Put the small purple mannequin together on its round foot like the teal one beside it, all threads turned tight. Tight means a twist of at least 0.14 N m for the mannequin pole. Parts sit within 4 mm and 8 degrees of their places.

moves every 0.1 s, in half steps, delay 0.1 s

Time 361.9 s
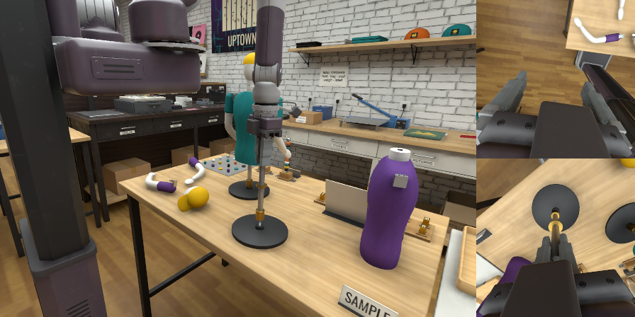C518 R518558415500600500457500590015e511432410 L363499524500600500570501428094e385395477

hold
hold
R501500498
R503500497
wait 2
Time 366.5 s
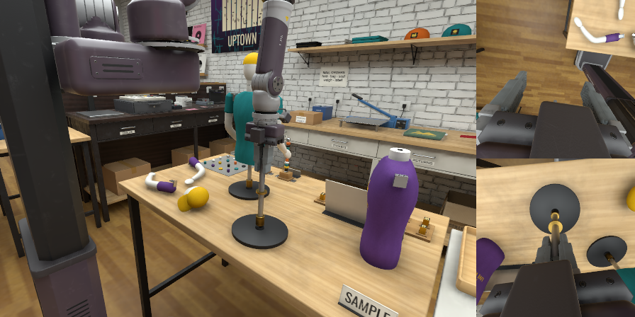C518 R518563415499600500421500561015e518437415 L363499524500600500570500428094e386395477

hold
hold
R504500499500500500515
hold
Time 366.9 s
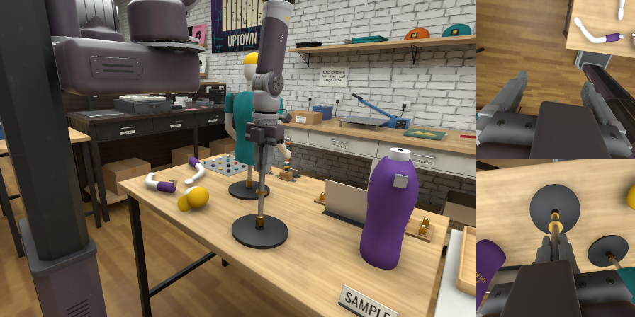C518 R518563416500600500421500562020e518437415 L363499524500600500570500428094e386395477

hold
hold
R500500498502490501500
R499498496502450501500e502500500
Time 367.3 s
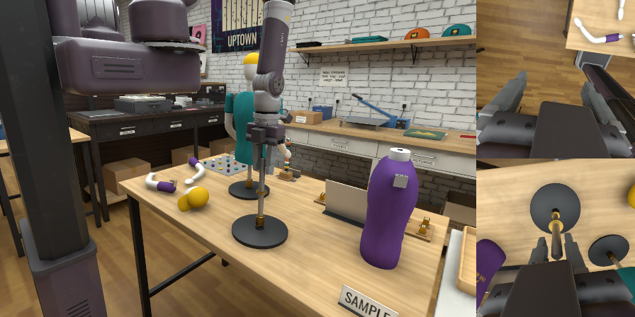C518 R519564416499600500420499559030e518437414 L363499524500600500570501428094e386395477

R497498497500406500500
R497498497502386500500
R497500495502382501500
R497498497500382502500e495500497
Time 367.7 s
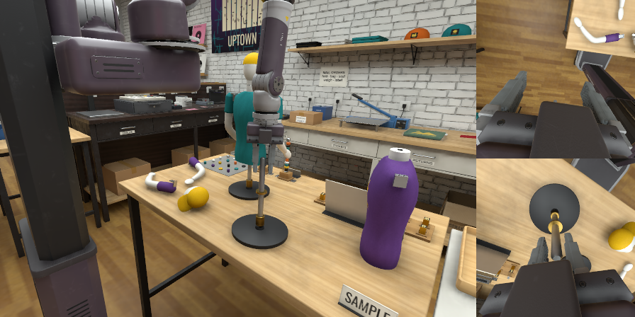C518 R518563415499600500401499484030e517437414 L363499524500600500570500428094e386395477

R497498497500384500500
R499500496502382500500
R500500498502382501500
R500498498500382502500e502500501 Le500502500
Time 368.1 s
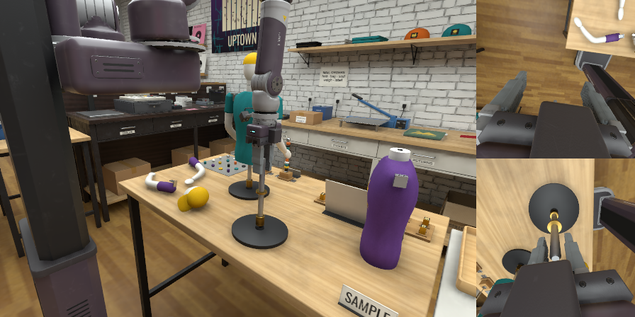C518 R518564415499600500450499413030e515437413 L363499524500600500570500428094e386395477

R501498498502382500500
R501500498502382500500
R499500496500382502500e503500503 Le500502500
R500498498500382502500
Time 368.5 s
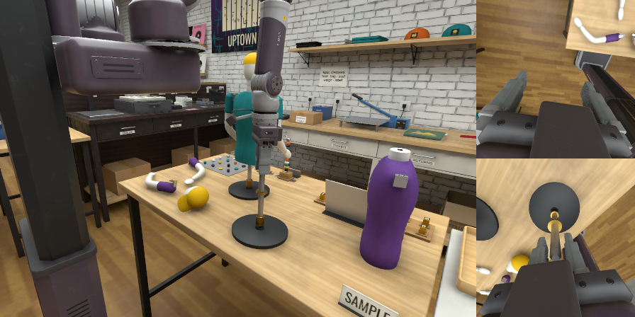C518 R518563415500600500536500407030e516437413 L363499524500600500570501428094e386395477

R500498498502382500500
R501500498502382500500
R500500498500382500500e505500505 Le500500498
R500498498500382500500
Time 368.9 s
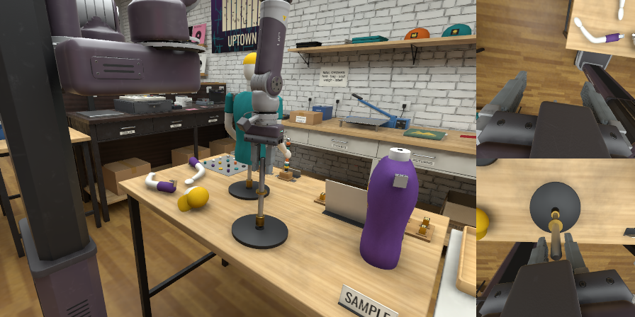C518 R518563415500600500595500470030e516437414 L363499524500600500570501428094e386395477

R500500498502382501500
R500500498502382501500
R500498498502382500500
R499498496500382500500
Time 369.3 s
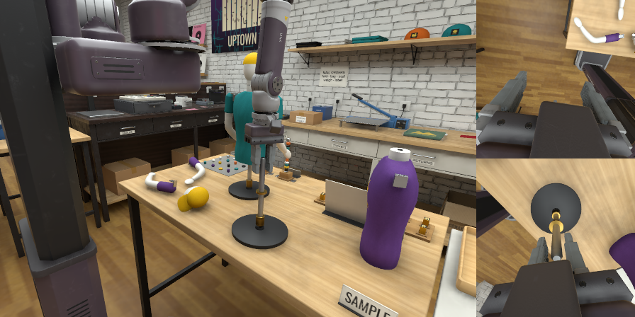C518 R518563415500600501583500556030e516437413 L363499524500600500570501428094e386395477

R500500498500382500500
R500498498502382501500
R500498498502382501500
R501500498502384500500
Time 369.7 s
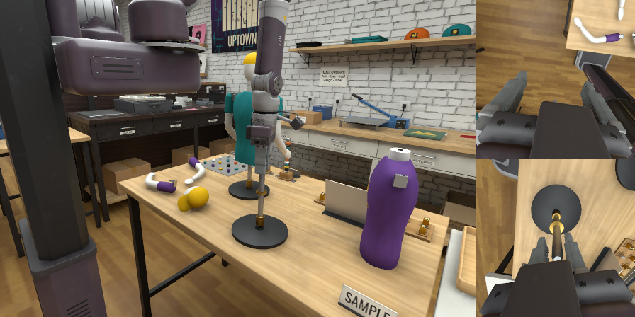C518 R518563415499600500508500600030e514437411 L363499524500600500570501428094e386395477

R500500498502392500469
R500498498502432500500
R499498496500478500500
R500500498500498500500
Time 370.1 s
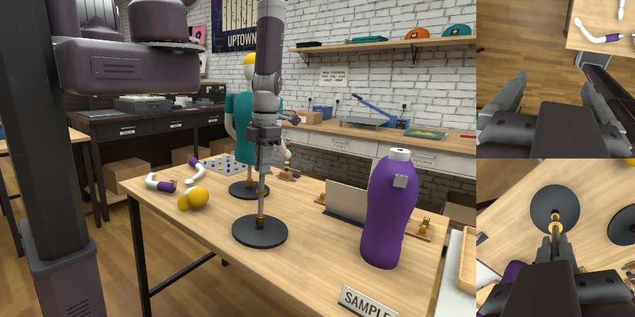C518 R518563415500600500456500590015e512437410 L363499524500600500570501428094e386395477

R500500498500510500500
R500500498500550500500
R500500498500594500500e515498511 Le500502500
R500500498500614500500
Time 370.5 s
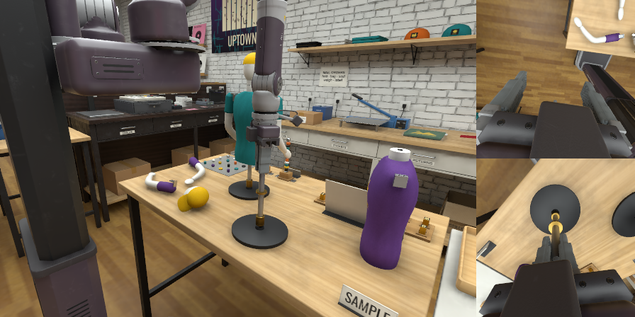C518 R518563415500600501492499600015e513437411 L363499524500600500570500428094e386396477

R501500496498618500500
R501500496498618500500
R499500496498618500500
R499500494498618500500
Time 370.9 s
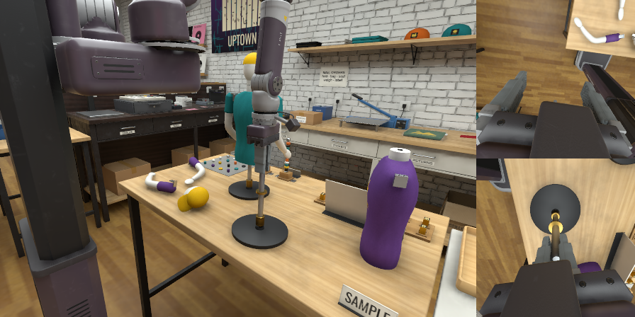C518 R518563416500600501573499568015e516437413 L363499524500600500570500428094e386396477

R499500494498618500500
R499500494498616500500
R499500494496616501500
R499500494496618501500
